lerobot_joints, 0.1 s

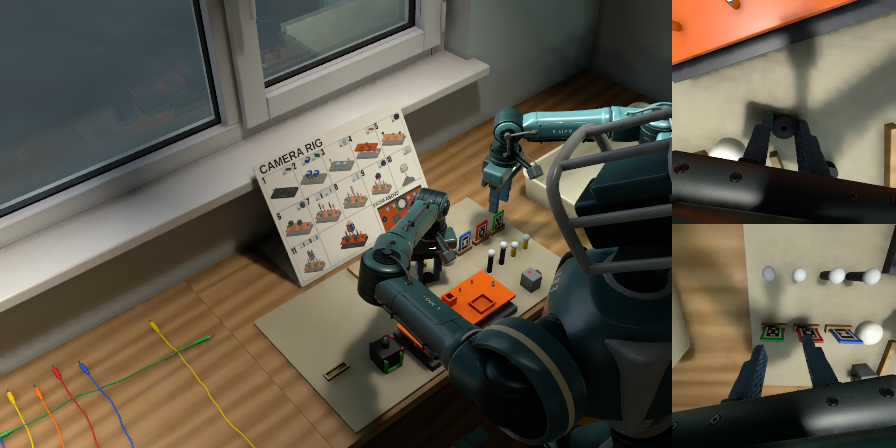R joints 100 47 -105 88 -83 82 -155, 514 -268 116, 0 0 -100, -26 97 0, 41. L joints 86 0 -103 64 92 -77 34, 507 -43 26, 0 0 -100, 49 87 0, 26. Torso joints 300. Base. Camera -318 773 1188, 62 -43 -65, -61 -79 -5
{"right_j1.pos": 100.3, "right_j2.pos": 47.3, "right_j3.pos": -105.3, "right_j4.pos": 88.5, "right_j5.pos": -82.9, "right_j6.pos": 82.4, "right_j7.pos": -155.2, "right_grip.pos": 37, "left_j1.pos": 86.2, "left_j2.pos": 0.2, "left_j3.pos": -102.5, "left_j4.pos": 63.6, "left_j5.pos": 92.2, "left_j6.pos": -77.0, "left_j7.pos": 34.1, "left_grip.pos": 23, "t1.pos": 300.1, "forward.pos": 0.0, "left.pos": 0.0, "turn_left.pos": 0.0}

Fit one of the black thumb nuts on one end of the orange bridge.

{"right_j1.pos": 100.3, "right_j2.pos": 47.3, "right_j3.pos": -105.3, "right_j4.pos": 88.5, "right_j5.pos": -82.9, "right_j6.pos": 82.4, "right_j7.pos": -155.2, "right_grip.pos": 37, "left_j1.pos": 86.6, "left_j2.pos": 0.4, "left_j3.pos": -102.2, "left_j4.pos": 64.0, "left_j5.pos": 92.4, "left_j6.pos": -77.5, "left_j7.pos": 35.0, "left_grip.pos": 12, "t1.pos": 300.1, "forward.pos": -0.2, "left.pos": 0.2, "turn_left.pos": 0.0}
